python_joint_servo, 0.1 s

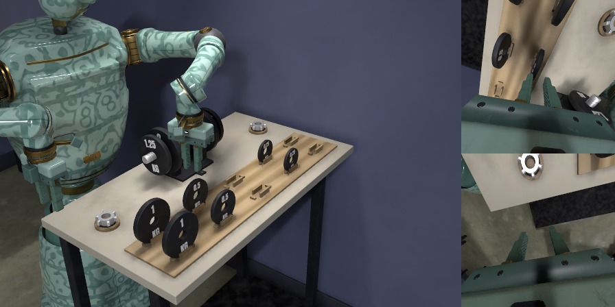R joints 116 58 -105 116 -115 103 -74, 449 -266 135, -1 0 -100, 99 15 -1, 44. L joints 112 17 -103 77 -107 100 -44, 560 76 139, -1 0 -100, -95 -32 1, 22. Torso joints 272. Base. Camera 1492 -661 809, -64 60 -48, 69 72 -2
right.servo_j([2.022, 1.007, -1.835, 2.027, -2.011, 1.793, -1.287])
right.gripper.move(0.044)
left.servo_j([1.950, 0.295, -1.806, 1.347, -1.869, 1.742, -0.767])
left.gripper.move(0.022)
torso.move(0.272)
base.move(0.000, 0.000, 0.000)

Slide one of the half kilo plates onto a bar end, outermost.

left.servo_j([1.936, 0.260, -1.824, 1.269, -1.859, 1.721, -0.951])
